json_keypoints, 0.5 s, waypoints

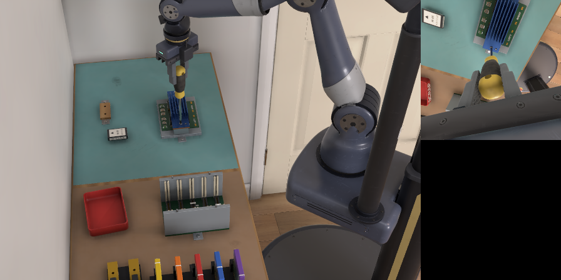R 525 127 215, 0 1 -100, -23 -97 -1, 31. Base. Camera -256 1214 1245, 38 -61 -69, -85 -53 0
{"arm": {"points": [524.8, 126.4, 335.3, 530.9, 152.2, 215.6, 519.4, 102.7, 215.1]}, "base": [0.0, 0.0, 0.000]}

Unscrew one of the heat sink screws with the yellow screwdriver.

{"arm": {"points": [524.7, 127.0, 336.7, 526.3, 137.9, 216.8, 523.6, 118.1, 216.7]}, "base": [0.3, 0.2, 0.000]}
